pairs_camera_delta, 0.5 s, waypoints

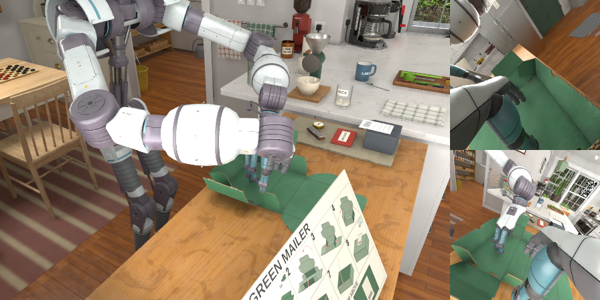R 137 75 1006, -8 76 64, 52 -51 68, 84, tips 22 3 153, 29 107 155, 6 107 154. L 124 67 1198, 19 89 42, 53 -45 72, 92, tips 21 -3 153, 30 -115 155, 6 -117 154. Base. Camera 725, -2 -85 -52

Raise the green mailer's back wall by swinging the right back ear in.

R: position x=+14 y=+62 z=+27 rotation rx=-2.2 ry=-2.4 rz=+3.8 grip=-32 thumb thumb_x=+0 thumb_y=+19 thumb_z=+0 index index_x=+0 index_y=-15 index_z=+0 middle middle_x=+0 middle_y=-16 middle_z=+0 | L: position x=+1 y=+20 z=+11 rotation rx=-0.1 ry=+0.0 rz=+0.0 grip=-3 thumb thumb_x=+0 thumb_y=+0 thumb_z=+0 index index_x=+0 index_y=+1 index_z=+0 middle middle_x=+0 middle_y=+4 middle_z=+0 | base forward=+0 left=+0 turn_left=+0.0
